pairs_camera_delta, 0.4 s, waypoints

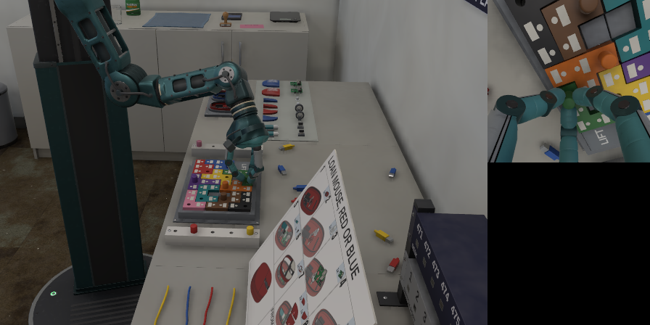R 10 32 1290, 0 88 47, -54 -39 74, 10, tips 0 -13 153, 12 7 152, -11 6 153. Base. Camera 687, 0 -88 -47

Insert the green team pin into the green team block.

position x=+0 y=+2 z=+1 rotation rx=+0.4 ry=-0.2 rz=+0.5 grip=-10 thumb thumb_x=+0 thumb_y=+0 thumb_z=+0 index index_x=-1 index_y=+0 index_z=+0 middle middle_x=+1 middle_y=+0 middle_z=-1 | base forward=+0 left=+0 turn_left=+0.0
